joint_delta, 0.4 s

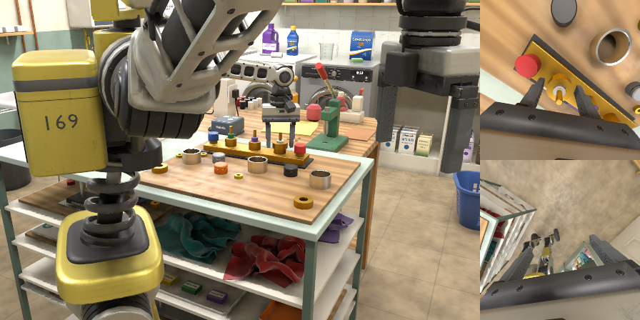R joints -9 124 21 117 -55 84 -146, 342 -317 314, 0 0 -100, 0 -100 0, 110. L joints 74 57 -84 63 86 -80 -103, 508 448 69, 0 0 -100, -95 32 0, 59. Torso joints 483. Base. Camera -26 -730 482, 31 89 -34, 95 -33 0

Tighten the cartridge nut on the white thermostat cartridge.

L492500516498495494986500 B500500500
